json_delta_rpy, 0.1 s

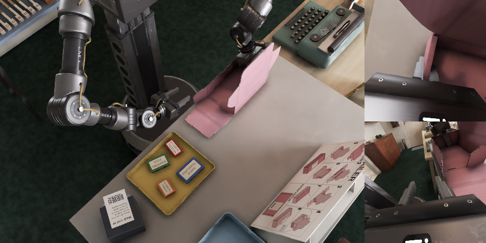R 351 -143 45, -1 95 -31, 100 1 1, 50. L 498 153 22, 46 1 -89, 3 -100 0, 9. Camera 969 -687 1270, -38 32 -87, 72 69 -6

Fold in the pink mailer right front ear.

{"right": {"position": {"x": 14.6, "y": 11.5, "z": -1.9}}, "left": {"grip": 0.00}}
